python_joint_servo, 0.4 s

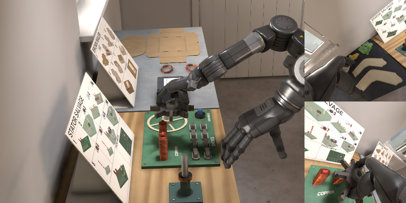R joints 135 44 -123 90 -117 67 -98, 675 -333 153, 18 -10 -98, 84 -50 21, 76, tips 15 2 125, 23 93 125, 8 94 125, -10 43 55, -22 42 50. L joints 136 52 -75 91 -93 101 -141, 528 282 360, -1 0 -100, -100 0 1, 96, tips 15 12 123, 21 -106 124, 4 -106 125, -13 -107 122, -28 -104 102. Torso joints 141. Base. Camera 723 1145 939, 1 -89 -45, -100 1 -5
right.servo_j([2.357, 0.772, -2.152, 1.568, -2.038, 1.171, -1.707])
right.gripper.move(0.076)
right.move_thumb(0.015, 0.002, 0.125)
right.move_index(0.023, 0.093, 0.125)
right.move_middle(0.008, 0.094, 0.125)
right.move_ring(-0.010, 0.043, 0.055)
right.move_little(-0.022, 0.042, 0.050)
left.servo_j([2.366, 0.900, -1.317, 1.589, -1.619, 1.762, -2.464])
left.gripper.move(0.096)
left.move_thumb(0.015, 0.012, 0.123)
left.move_index(0.021, -0.106, 0.124)
left.move_middle(0.004, -0.106, 0.125)
left.move_ring(-0.013, -0.107, 0.122)
left.move_little(-0.028, -0.104, 0.102)
torso.move(0.141)
base.move(0.000, 0.000, 0.000)

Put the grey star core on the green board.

right.servo_j([2.326, 0.932, -2.156, 1.459, -2.031, 0.997, -1.965])
right.gripper.move(0.062)
right.move_thumb(0.017, 0.036, 0.122)
right.move_index(0.024, 0.078, 0.126)
right.move_middle(0.006, 0.076, 0.123)
right.move_little(-0.021, 0.042, 0.050)
left.servo_j([2.364, 0.902, -1.318, 1.591, -1.620, 1.761, -2.464])
